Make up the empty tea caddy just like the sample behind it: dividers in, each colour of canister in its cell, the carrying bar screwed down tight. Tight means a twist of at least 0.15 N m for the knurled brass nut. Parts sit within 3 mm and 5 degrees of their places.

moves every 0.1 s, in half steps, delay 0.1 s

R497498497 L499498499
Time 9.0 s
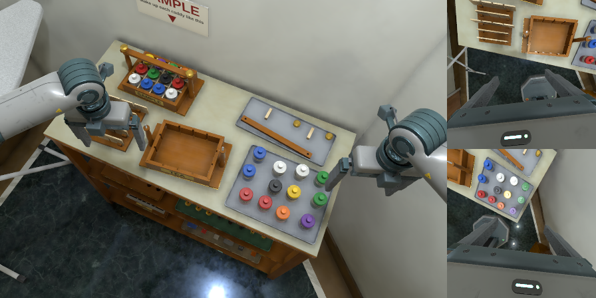C565 R587696318500600500600500493128e629641245 L440710351500600500600500493128e369654305

B504503500
B515510500
R496498502 B527518499
B534524499
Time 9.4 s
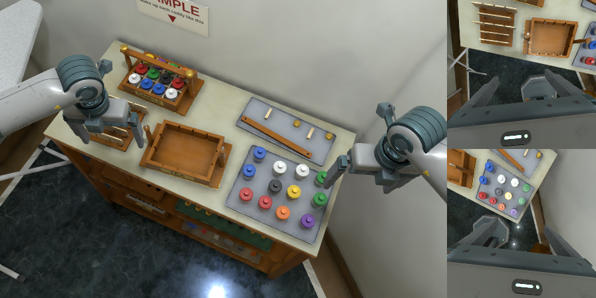C565 R585695320499600500600501493128e627641248 L439708354499600501600501493128e368654307

B534524500
B527519500
B515510500
hold
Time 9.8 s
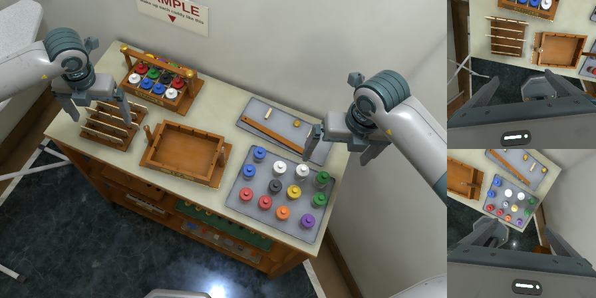C565 R575696337500600499600499493128e619641262 L428711370500600499600500493128e359654322

hold
hold
hold
hold
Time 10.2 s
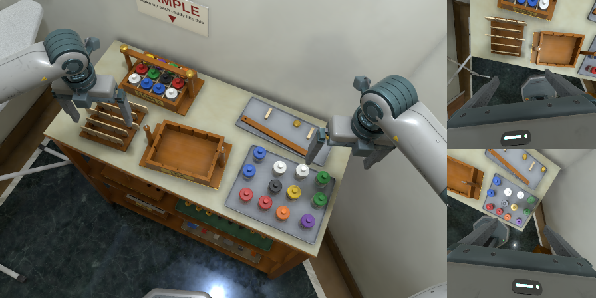C565 R577695334500600500600500493128e619641262 L430709368500600500600500493128e359653323

hold
hold
hold
hold
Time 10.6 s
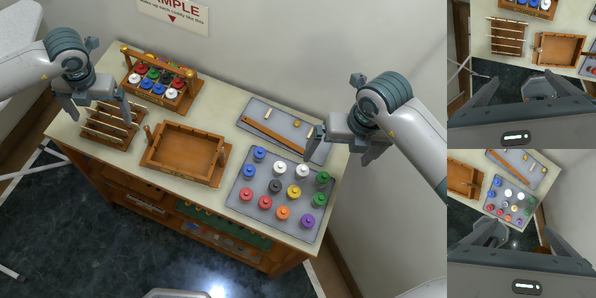C565 R576696336500600500600500493128e618641263 L430710369500600500600500493128e359654323

hold
hold
L497500497
L497498500500498500460
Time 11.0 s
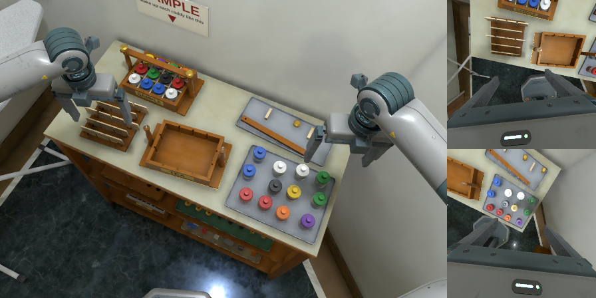C565 R576696336500600500600500493128e618641263 L430710369500600500600500493128e359654323

L495502509500490500460
L491508521500478500460
L488520530500468500460
L484532534500460500460
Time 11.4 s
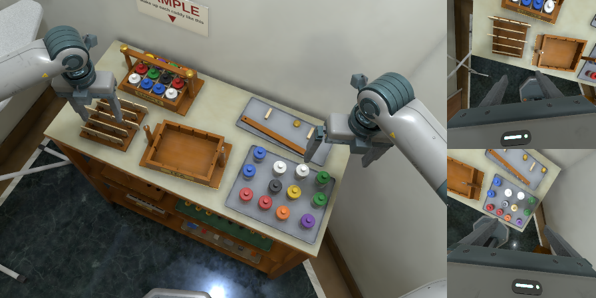C565 R576695335500600500600500493128e618641263 L429710371500600500600500501064e359654323

L482540536501456499471
L484544537503454500500
L484544537503454500500
L484544537500454500500
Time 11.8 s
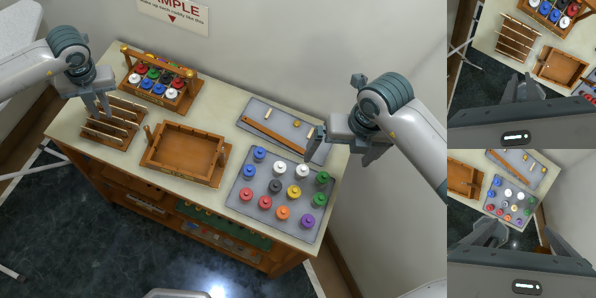C565 R576696336500600500600500493128e618641263 L426717378500600500596500526020e360657324

L484546537500454500500
L484548537500454500500
L484550537503454500500
L484550537503454500500
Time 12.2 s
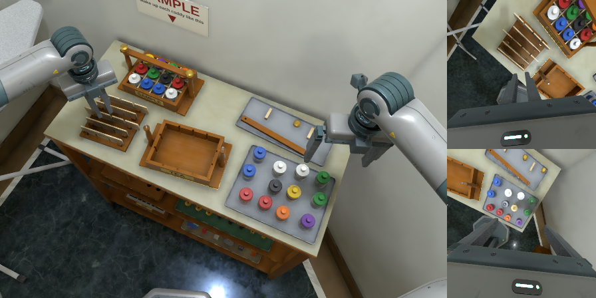C565 R576696336500600500600500493128e618641263 L424726384500600499586501552020e362661326

L484550537503454500500
L485552536500454500500
L484554537500454500500e520526511
L484558537500454500500e524524512
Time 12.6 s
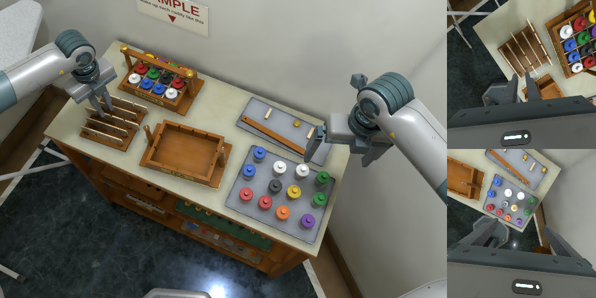C565 R576696335500600500600500493128e618641263 L422735391500600499568500573020e364666328

L484560537503454500500e524528512
L485564536503456500500
L487570534503460500500
L487572531501466499500
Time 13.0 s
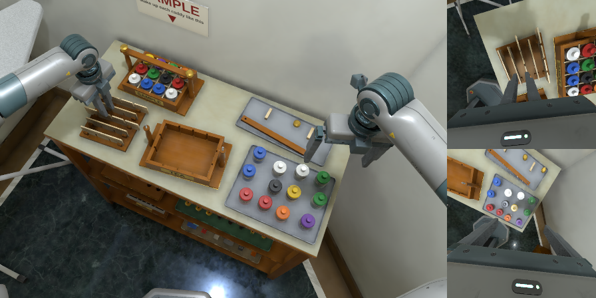C565 R576696335500600500600500493128e618642263 L419746398500600500546500589020e367671330

L491566521500478500500
L493552513500488500500
L496530504
L497512500503498500500
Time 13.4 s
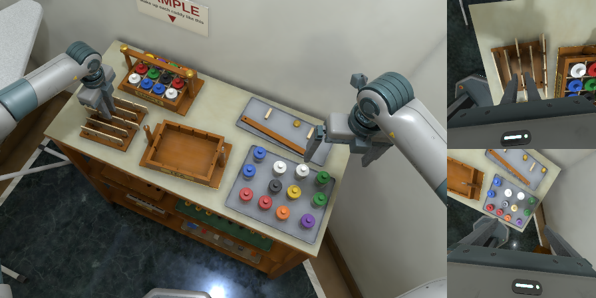C565 R576696336500600500600500493128e618642263 L418757402500600499534501594020e371677331

hold
hold
hold
hold
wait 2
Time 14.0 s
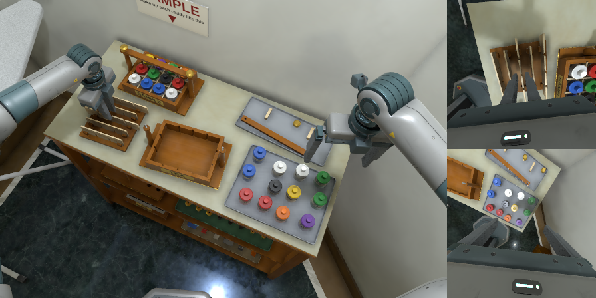C565 R576696336500600500600500493128e618642263 L418757402500600500534500594020e370678331

L497496494
hold
hold
hold
L497516500
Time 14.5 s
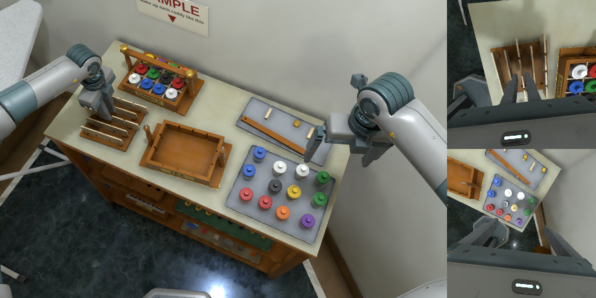C565 R576696335500600500600500493128e618642263 L418757402500600500534500594020e370678331

L496532502
L497538500
L497528500
L499518499
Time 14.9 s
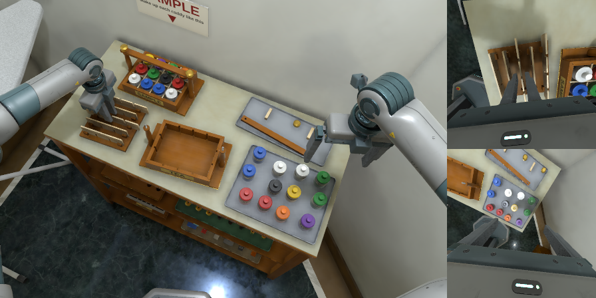C565 R576696336500600500600500493128e618642263 L417762402500600500534500594020e371680331

L499508499500500500500
hold
L500500497
hold
L500498497500500500480
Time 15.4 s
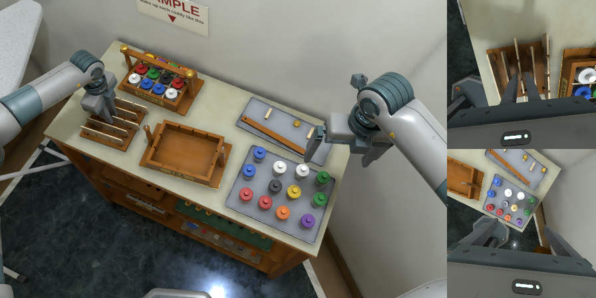C565 R576696336500600500600500493128e618642263 L417764402500600500534500594020e371682331

L499498499
hold
hold
L498484496
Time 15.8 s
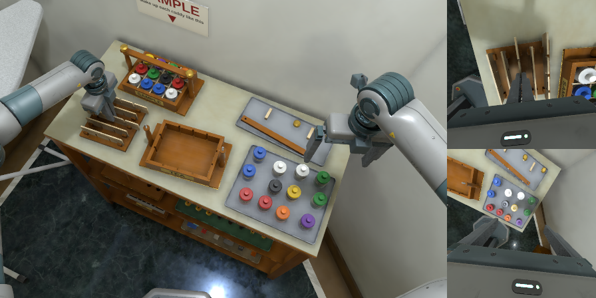C565 R576696336500600500600500493128e618642263 L418764402500600500534500594003e371682331

L500460497
L513430493
L538410484
L564404473500498500500
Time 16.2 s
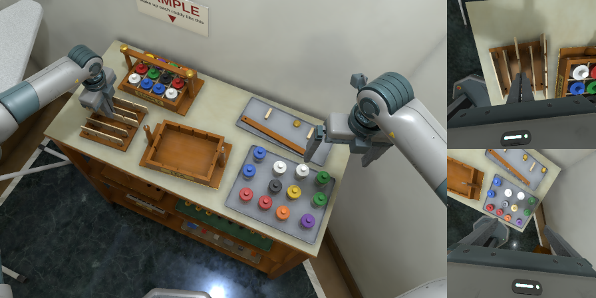C565 R576696336500600500600500493128e618642263 L419757402500600500534500594003e371679331

L587410464
L600420457
L605430451
L608434445499498499500
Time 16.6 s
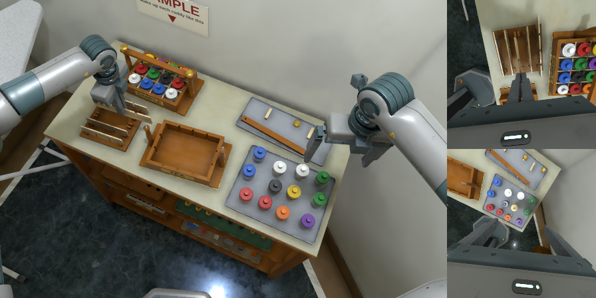C565 R576696335500600500600500493128e618642263 L434742396500600500533500594003e375671332

L606438441
L606440438499496499500e557460507
L602440434
L603446430500498500500
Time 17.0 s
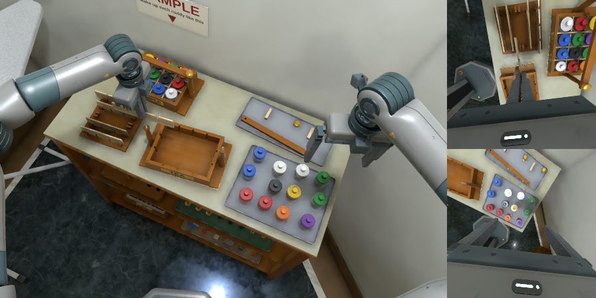C565 R576696336500600500600500493128e618642263 L452732386500600500531500595003e383664334

L603456424500498500500
L599484426
L589524427499498499500
L571564440
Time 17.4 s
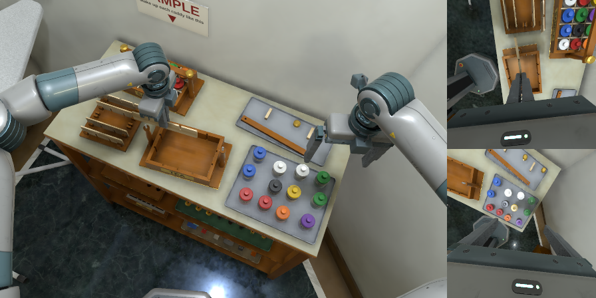C565 R576696335500600500600500493128e618642263 L470726374500600500530500595003e393658334

L549594455
L528600471
L514592483
L505576491
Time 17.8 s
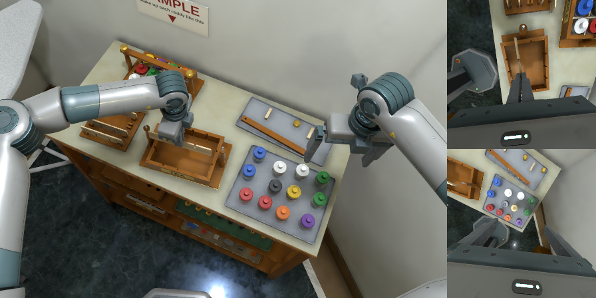C565 R576696336500600500600500493128e618642263 L478741367500600499530501595003e399665336

L501562496
L500544497
hold
hold
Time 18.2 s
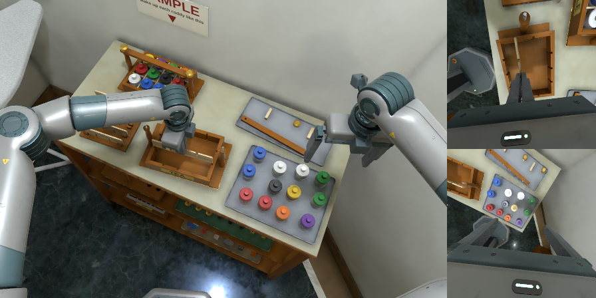C565 R576696336500600500600500493128e618642263 L479752366500600499530501595003e400672337

hold
L497498497
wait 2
L499500499
L499504499
L499508499
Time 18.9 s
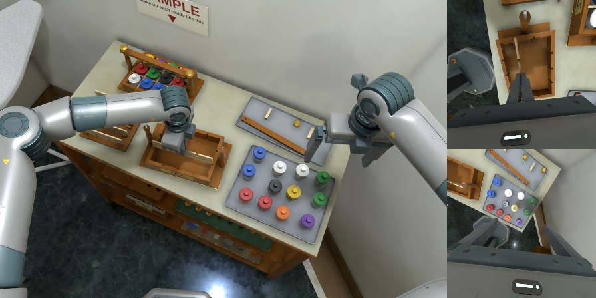C565 R576696336500600500600500493128e618642263 L479752366500600500530500595003e400673337

L497510497501498501500
L497510497
L499512499
L499512499501500499500
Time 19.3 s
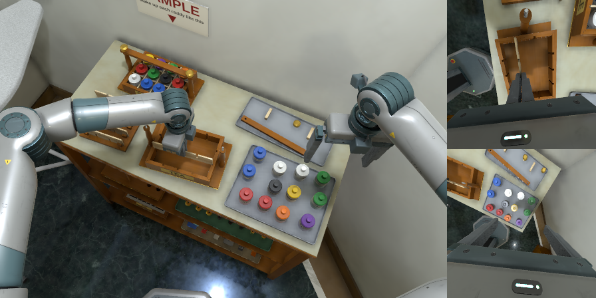C565 R576696336500600500600500493128e618642263 L479754366500600500529500596003e400674337

L499512499
L497512497
L497512497
L497512497
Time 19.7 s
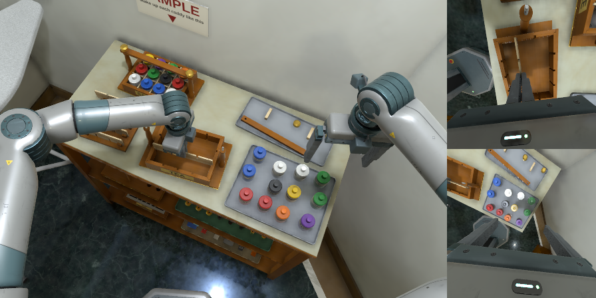C565 R576696336500600500600500493128e618642263 L479757366500600500529500596003e400675337

L499512499
L499512499
L499512499
L499512499
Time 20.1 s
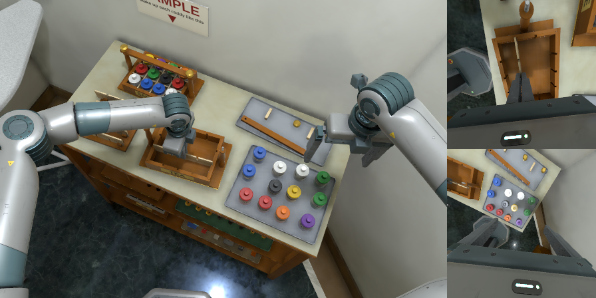C565 R576696336500600500600500493128e618642263 L479759366500600500529500596003e400677337

L497512497
L497512497
L497510497
L499510499
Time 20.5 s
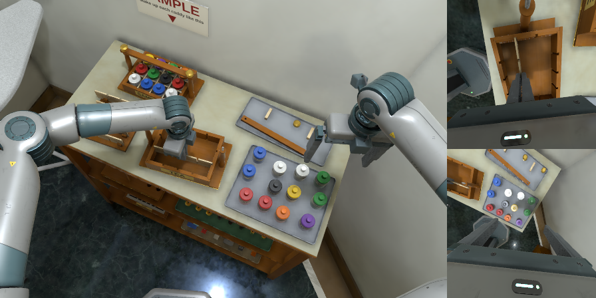C565 R576696336500600500600500493128e618642263 L479762366500600500529500596003e400678337

L499510499
L499510499e507504501
hold
L499502499
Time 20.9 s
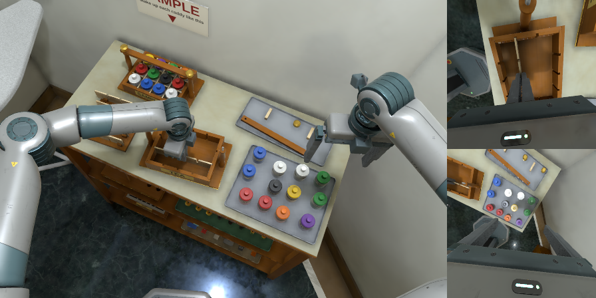C565 R576696336500600500600500493128e618642263 L479764366500600500529500596003e400679337

L499500499500500500514
hold
hold
hold
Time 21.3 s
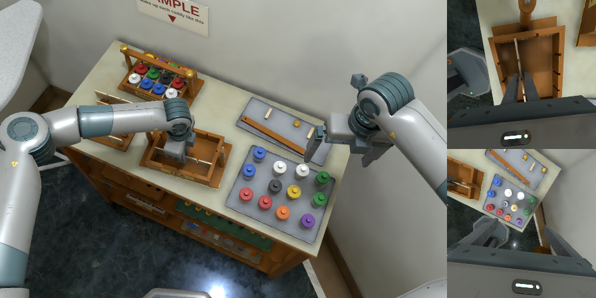C565 R576696336500600500600500493128e618642263 L479764367500600500529500596017e401679337

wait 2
L497472500
L493446507500500500503
L477434536
L459440566
